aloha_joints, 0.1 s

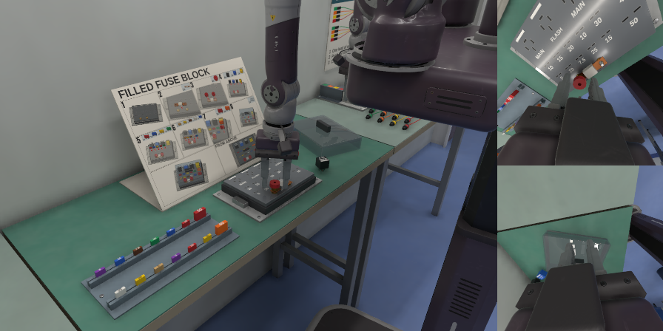R joints 37 39 41 102 -10 -2 72, 292 -362 131, 0 0 -100, -99 16 0, 26. L joints -17 28 83 71 15 -2 -59, 288 120 67, 1 1 -100, -88 -48 -1, 37. Torso joints 886. Base. Camera -96 810 554, 48 -72 -49, -83 -56 1
[-0.300, 0.481, 1.446, 1.245, 0.263, -0.036, -1.033, 0.40, 0.645, 0.673, 0.722, 1.778, -0.173, -0.032, 1.263, 0.27, 0.886, 0.000, 0.000, 0.000]

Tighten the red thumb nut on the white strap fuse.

[-0.296, 0.446, 1.501, 1.201, 0.470, -0.014, -0.782, 0.40, 0.645, 0.672, 0.722, 1.778, -0.172, -0.033, 1.263, 0.27, 0.886, 0.000, 0.000, 0.000]
